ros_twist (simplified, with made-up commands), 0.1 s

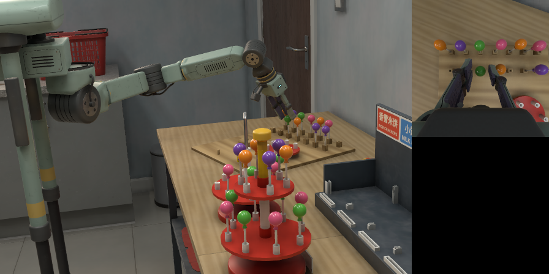R 895 172 99, 47 17 -87, 34 -94 0, 34. Base. Camera 358 -1520 544, 14 95 -28, 98 -17 -6

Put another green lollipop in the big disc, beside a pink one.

twist: {linear: {x: 0.000, y: 0.001, z: -0.056}, angular: {x: 0.00, y: 0.00, z: 0.00}}
gripper: {position: 0.034}
cmd_vel: {linear: {x: 0.000, y: 0.000}, angular: {z: 0.00}}
